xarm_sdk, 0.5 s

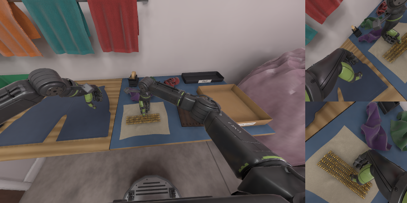R 519 40 807, -50 -2 -87, 85 19 -50, 29, tips 15 19 124, 21 64 125, 4 63 126, -13 59 122, -27 57 110. L 467 260 969, -1 0 -100, -98 18 1, 34, tips 15 -22 124, 21 -71 125, 4 -71 125, -12 -70 122, -28 -72 109. Base. Head -3 46. Camera 103 -2 1344, 69 -4 -72, -5 -100 0
right.set_servo_cartesian([518.6, 39.9, 806.8, -150.2, -4.6, 100.0])
right.set_gripper_position(255)
right.move_thumb(15.0, 19.4, 124.2)
right.move_index(21.0, 63.7, 125.5)
right.move_middle(3.8, 62.9, 125.6)
right.move_ring(-13.2, 58.9, 122.2)
right.move_little(-27.2, 57.2, 109.6)
left.set_servo_cartesian([466.5, 259.6, 969.1, 179.7, 0.0, -100.1])
left.set_gripper_position(297)
left.move_thumb(15.2, -22.4, 124.2)
left.move_index(20.9, -70.9, 125.2)
left.move_middle(4.1, -70.9, 125.3)
left.move_ring(-12.4, -70.2, 121.8)
left.move_little(-27.7, -71.8, 109.2)
base.move(0.0, 0.0, 0.0)
head.move(-2.9, 46.1)

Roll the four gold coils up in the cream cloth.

right.set_servo_cartesian([519.4, 36.4, 833.0, -150.7, -4.4, 99.8])
right.set_gripper_position(264)
right.move_thumb(14.8, 24.2, 124.2)
right.move_index(21.0, 69.3, 125.7)
right.move_middle(3.8, 69.4, 125.6)
right.move_ring(-12.6, 69.4, 122.1)
right.move_little(-27.3, 70.7, 109.3)
left.set_servo_cartesian([452.7, 246.1, 954.4, 179.8, -1.9, -97.8])
left.set_gripper_position(141)
left.move_thumb(15.5, -30.7, 122.7)
left.move_index(20.9, -64.6, 124.5)
left.move_middle(4.1, -67.5, 124.8)
left.move_ring(-12.4, -69.4, 121.8)
left.move_little(-27.6, -71.0, 109.2)
base.move(0.1, -0.1, 0.0)
